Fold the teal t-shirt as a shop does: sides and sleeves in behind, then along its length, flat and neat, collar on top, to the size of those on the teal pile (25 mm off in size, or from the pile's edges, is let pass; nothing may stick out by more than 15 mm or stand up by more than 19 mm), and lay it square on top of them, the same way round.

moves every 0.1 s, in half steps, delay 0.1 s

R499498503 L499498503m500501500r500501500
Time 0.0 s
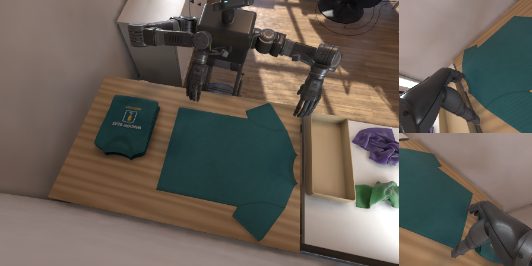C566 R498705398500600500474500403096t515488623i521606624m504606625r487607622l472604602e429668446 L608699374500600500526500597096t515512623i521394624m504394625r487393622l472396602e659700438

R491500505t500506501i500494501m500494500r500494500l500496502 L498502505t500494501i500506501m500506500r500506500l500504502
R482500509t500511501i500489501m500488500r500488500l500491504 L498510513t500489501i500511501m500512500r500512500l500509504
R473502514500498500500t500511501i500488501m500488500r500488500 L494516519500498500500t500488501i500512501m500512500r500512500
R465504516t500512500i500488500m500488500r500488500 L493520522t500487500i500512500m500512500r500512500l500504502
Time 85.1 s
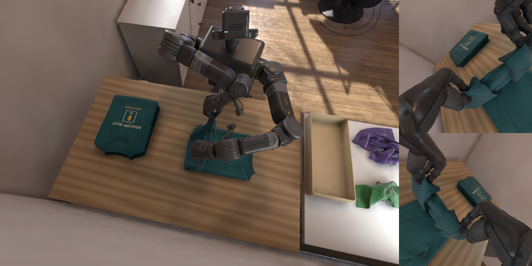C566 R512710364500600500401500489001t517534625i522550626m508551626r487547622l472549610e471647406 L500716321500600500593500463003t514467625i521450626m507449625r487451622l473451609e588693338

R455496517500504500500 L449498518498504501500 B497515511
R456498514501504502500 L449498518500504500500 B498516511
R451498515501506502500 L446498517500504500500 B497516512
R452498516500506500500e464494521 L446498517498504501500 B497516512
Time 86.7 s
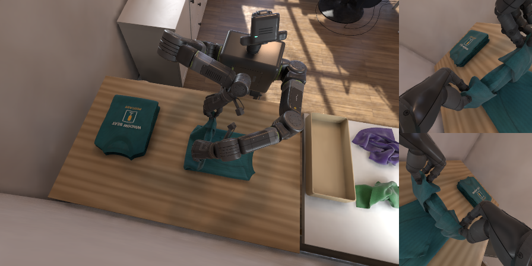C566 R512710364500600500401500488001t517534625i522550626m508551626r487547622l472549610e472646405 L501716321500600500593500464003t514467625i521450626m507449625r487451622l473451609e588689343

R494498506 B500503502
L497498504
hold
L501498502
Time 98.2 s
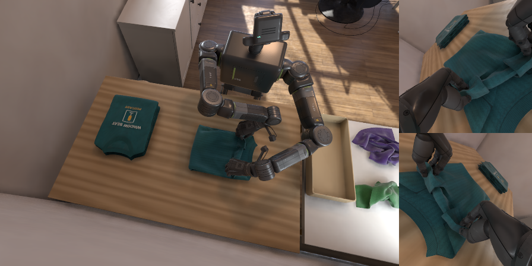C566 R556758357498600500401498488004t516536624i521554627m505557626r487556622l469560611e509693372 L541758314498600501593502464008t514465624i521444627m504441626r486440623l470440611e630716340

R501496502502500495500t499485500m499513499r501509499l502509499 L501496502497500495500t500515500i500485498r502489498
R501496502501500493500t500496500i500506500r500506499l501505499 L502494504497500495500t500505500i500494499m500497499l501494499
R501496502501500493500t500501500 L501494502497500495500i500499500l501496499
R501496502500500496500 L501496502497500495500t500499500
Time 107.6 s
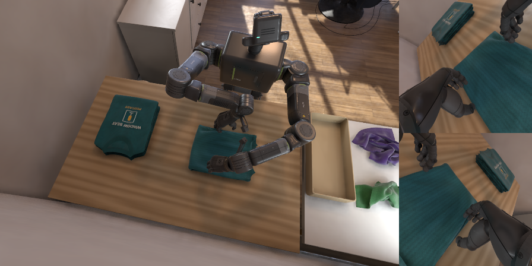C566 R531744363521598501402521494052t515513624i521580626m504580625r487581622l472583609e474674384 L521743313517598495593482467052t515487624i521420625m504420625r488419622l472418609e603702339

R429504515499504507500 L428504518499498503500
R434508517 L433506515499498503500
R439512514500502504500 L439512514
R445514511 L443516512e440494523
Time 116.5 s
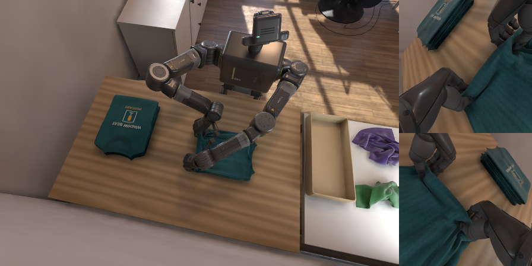C566 R503763363522597502404522484000t521549621i520571624m502556629r487557622l472560609e451683397 L492764321520598491589478460005t516469625i521448626m503450626r487452622l472452609e568708352

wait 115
R503504505 L506496499
R506494506502502504500 L506488499501500502500
R507486505 L507480496503500505500
R509478504501500506500 L508472498501500506500
R511470503499502507500t499525486 L509468500502498508500e524484485
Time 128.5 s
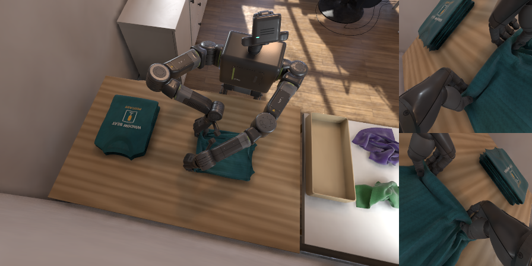C566 R503762364521598503403521485000t521550621i520572625m502557629r487557622l472560609e452682397 L493762321519598492589480459005t516469625i522448626m503450626r487452622l472452609e570708351

R513466502500504509500 L511464499503498510500i497524489
R514466501500504509500 L514464497505498509500
R516466501498504510500t499525485i500489497r500499500l500499500 L514464497505498509500
R516468501498504510500 L516466496503498510500
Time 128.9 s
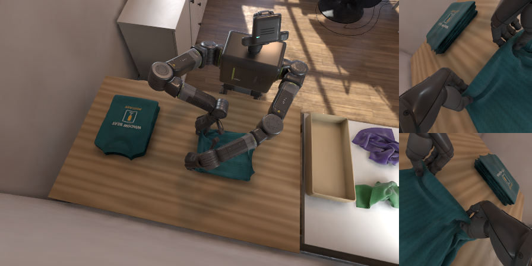C566 R505755364514599502402514487000t521551621i520573625m502557630r487557622l472559609e458676394 L494754320513599495591486460005t516469625i521449626m502450626r487452622l472452609e577705347

R516468501498504510500e532474488 L519464497504496512500
R519468501498504510500e535470488 L520464496503496510500
R521468500498504510500e537468489 L520466496505498509500
R519472501500504509500e538468491 L520470496505498509500
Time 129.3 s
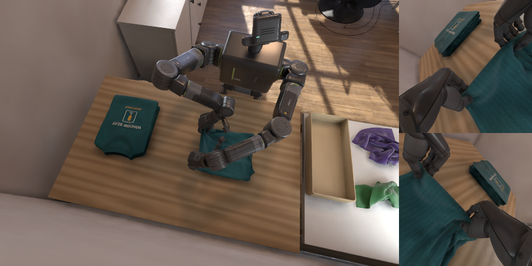C566 R508749363507600500401507489000t521551621i520573625m502557630r487557622l472559609e463671392 L497748320507600497592493461005t516469625i521449626m502450626r487452622l472452609e583704344

R517476502499504507500e538464496 L520474496504498507500
R515480503501502506500e530470498 L517478498501498506500
R513484502500502504500e529476498 L514482497501500506500
R507490501 L510488497502500504500
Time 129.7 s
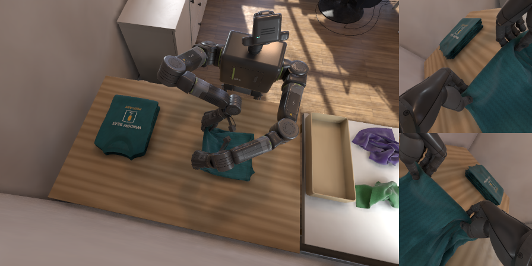C566 R511744363501600500400501491000t521551621i520573625m502557630r487557622l472559609e470664391 L500743319501600500592499462005t516469625i521449626m502450626r487452622l472452609e589703342

hold
hold
hold
R502498504 L502496499
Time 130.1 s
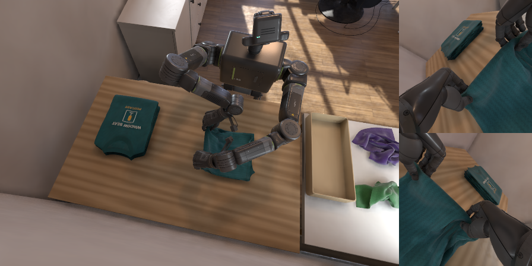C566 R512743363501600500400501491000t521551621i520573625m502557630r487557622l472559609e472662391 L501742319500600500592500462005t516469625i521449626m502450626r487452622l472452609e591703341

hold
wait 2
L500496500
R500490504e495504498 L501486502e494506506
R500474504e488502499 L501470502498500501500e487504514
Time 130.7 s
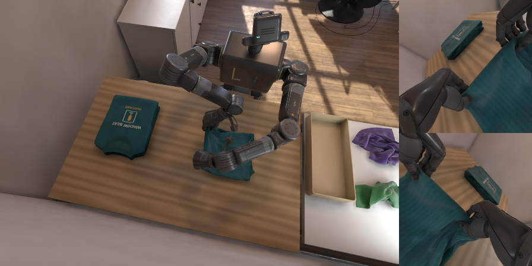C566 R512742363500600500400500491000t521551621i520573625m502557630r487557622l472559609e472662391 L501742319500600500592500462005t516469625i521449626m502450626r487452622l472452609e591703341

R502458504498500501500e488492504 L501456502e482492521
R500450504e489486506 L503446501e477482526
R500448504e490482507 L503446501e476476527
R501454502e495478507 L502454499e477468526
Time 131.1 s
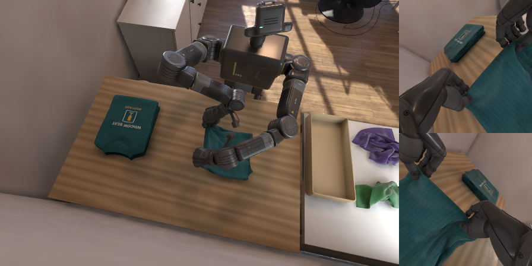C566 R512733363500600499400500491000t521551621i520573625m502557630r487557622l472559609e470660392 L501732319499600500592501462005t516469625i521449626m502450626r487452622l472452609e588701345

R501462502e497478506 L502462499e481466524
R500462500e497476506 L501460497e482462521
R501466502e497478506 L502464499e483466518
R499468503e497480504 L502468499e485468519
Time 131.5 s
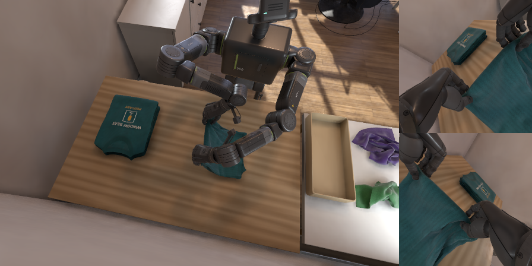C566 R512724363500600499400500491000t521551621i520573625m502557630r487557622l472559609e470654394 L501723319499600500592500462005t516469625i521449626m502450626r487452622l472452609e584694350

R499468503e497480504 L502466499e485464519
R499466503e497478504 L502464499e483462518
R501466502e497480504 L503466501e483464518
R501466502502502499500e496482502 L503468501e481462519
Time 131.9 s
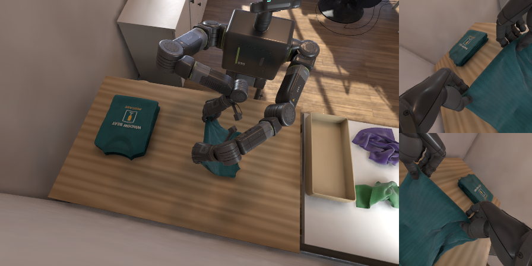C566 R512716363500600499400500491000t521551621i520573625m502557630r487557622l472559609e469648395 L501715319500600500592500461005t516469625i521449626m502450626r487452622l472452609e580685354

R501472502e496484500 L502472499500498500500e482460521
Re495498498 L502486499e482478514
Le489494506
hold
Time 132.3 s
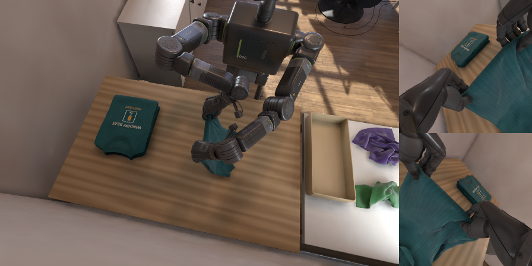C566 R512713363500600500400500491000t521551621i520573625m502557630r487557622l472559609e469646395 L501712319500600500593500462005t516469625i521449626m502450626r487452622l472452609e578680357

hold
hold
hold
L503496501
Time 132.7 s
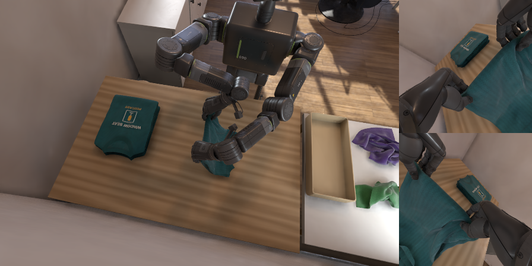C566 R512713363500600500400500491000t521551621i520573625m502557630r487557622l472559609e469646395 L501712319500600500592500462005t516469625i521449626m502450626r487452622l472452609e578681357

hold
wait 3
R508490502 L511490499
R517484502e519480497 L520482496
R525478500501502502500e529464496 L527476495501500502500e527494488
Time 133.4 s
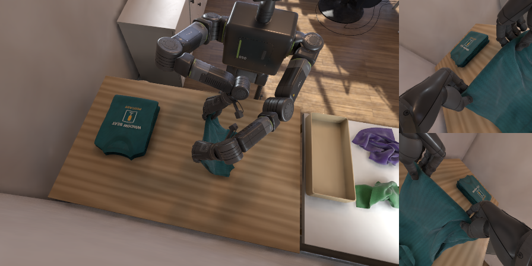C566 R513712363500600500400500491000t521551621i520573625m502557630r487557622l472559609e469646395 L502712319500600500593500462005t516469625i521449626m502450626r487452622l472452609e578681357

R530474500499502503500e537456496 L529472496e533490485
R531470499499502503500e540454499 L533468494502498504500e534490482
R532468501e542452503 L533466494e537488485
R530464502502502504500e546450505 L533462494499498503500e536482483
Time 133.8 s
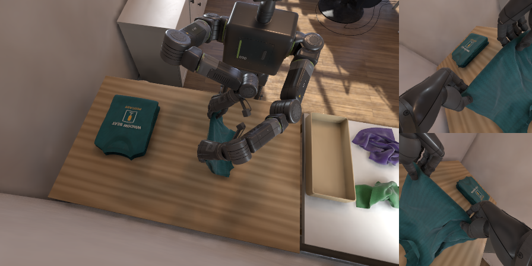C566 R519706362498600499400498492000t521551621i520573625m502557630r487557622l472559609e477637395 L508706318498600501593502463005t516469625i521449626m502450626r487452622l472452609e584680354

R531462499500502504500e548450509 L533460494499498503500
R531460499e547452511 L533458494502498504500
R530458500499502503500e546454514 L531458495
R528456501500502504500e547454516 L528454494500498504500
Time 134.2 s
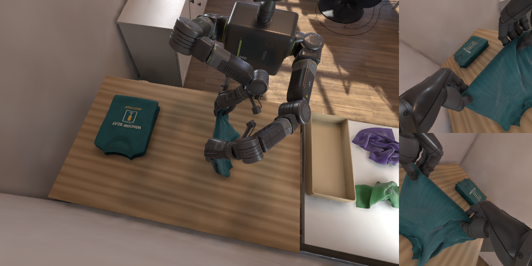C566 R525699361496600499400496493000t521551621i520573625m502557630r487557622l472559609e486627396 L514699316496600502593504463005t516469625i521449626m502450626r487452622l472452609e592678351

R527458499e541468512 L527456495500498504500
R525458500500502504500e532478510 L526456493500498504500
R521460500e533478512 L522458495502498504500
R518462500499502503500 L520460496502498504500
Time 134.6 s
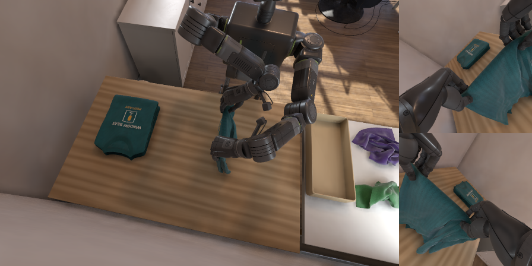C566 R531690360492600500400492494000t521551621i520573625m502557630r487557622l472559609e495620399 L520690315493600502593507464005t516469625i521449626m502450626r487452622l472452609e596675349

R515464503500502504500e516494501 L516462496502498504500
R513468502e508506494 L512466498500498504500
R508476502499502503500e503506494 L510472497
R504486503e502506495 L506484499
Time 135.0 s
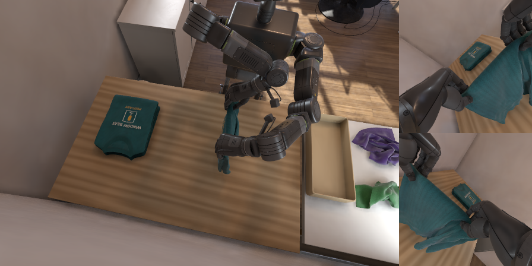C566 R534683360490599499401490495000t521551621i520573625m502557630r487557622l472559609e499618400 L523683315490599503593510465005t516469625i521449626m502450626r487452622l472452609e598672348

R502492504500502500500
hold
hold
hold
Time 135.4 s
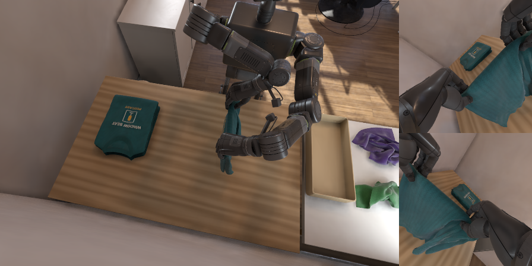C566 R534682360490599500401490495000t521551621i520573625m502557630r487557622l472559609e500618399 L523682315490599503593510465005t516469625i521449626m502450626r487452622l472452609e599672348

hold
hold
hold
hold
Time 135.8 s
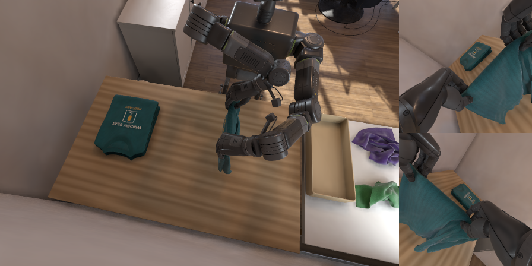C566 R534682360490599499401490495000t521551621i520573625m502557630r487557622l472559609e500618399 L523682315490599503593510465005t516469625i521449626m502450626r487452622l472452609e599672348

hold
hold
hold
hold
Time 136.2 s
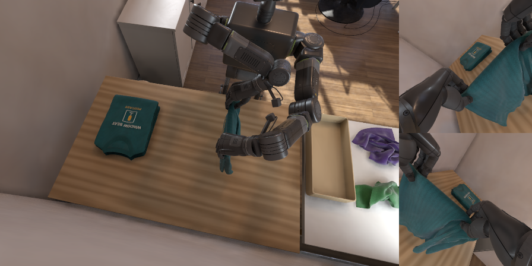C566 R534682360490599499401490495000t521551621i520573625m502557630r487557622l472559609e500618399 L523682315490599503593510465005t516469625i521449626m502450626r487452622l472452609e599672348

hold
hold
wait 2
Ri501494501m502492496r500507500l500507500
Ri502493501m502508500r501507499l500511501
